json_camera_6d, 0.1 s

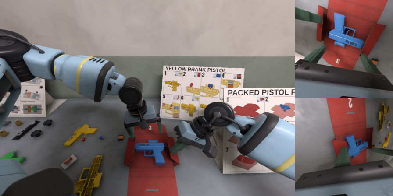R 100 197 401, -53 73 43, -84 -43 -32, 0. L -5 148 449, 21 82 53, -98 21 7, 110. Base. Camera 1229, 0 -85 -53
{"right": {"position": [0.100, 0.197, 0.401], "rotation": [0.054, 0.534, -0.844, -0.844, -0.426, -0.324], "gripper": 0.000}, "left": {"position": [-0.005, 0.148, 0.449], "rotation": [0.056, 0.532, -0.845, -0.975, 0.211, 0.068], "gripper": 0.110}, "base": [0.000, 0.000, 0.000]}

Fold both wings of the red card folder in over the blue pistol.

{"right": {"position": [0.100, 0.196, 0.401], "rotation": [0.054, 0.534, -0.844, -0.844, -0.426, -0.324], "gripper": 0.000}, "left": {"position": [-0.004, 0.147, 0.449], "rotation": [0.057, 0.532, -0.845, -0.975, 0.213, 0.069], "gripper": 0.110}, "base": [0.000, 0.000, 0.000]}
